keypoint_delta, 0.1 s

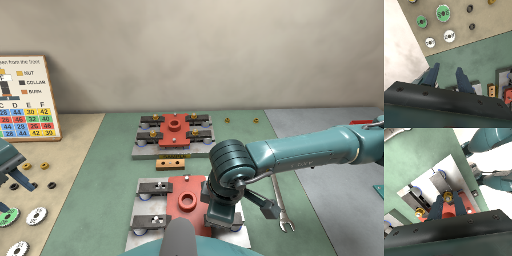R 64 457 179, 1 100 0, -29 0 -96, 25. L -371 374 187, 0 100 0, 47 0 88, 41. Base. Camera 1406, 0 69 72, 100 0 0

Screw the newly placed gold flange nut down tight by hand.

R499500500479500501521500499 L500500500 B500500500
